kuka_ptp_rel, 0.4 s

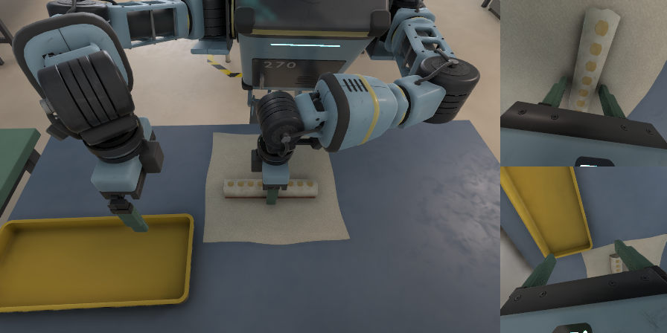R joints 144 39 -94 72 103 -103 -58, 604 -295 152, 0 1 -100, -100 -3 0, 110. L joints 130 -1 -92 78 96 -89 -9, 502 -80 18, 1 0 -100, 100 4 1, 60. Torso joints 305. Base. Camera 840 -121 557, -59 -1 -81, -3 100 1

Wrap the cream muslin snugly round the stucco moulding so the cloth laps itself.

R: PTP_REL {A1 -1.32, A2 -0.73, A3 0.16, A4 1.45, A5 -0.30, A6 1.38, A7 2.07}
R: GRIP(61.6)
L: PTP_REL {A1 1.82, A2 0.63, A3 1.94, A4 -0.57, A5 1.36, A6 -2.38, A7 -0.95}
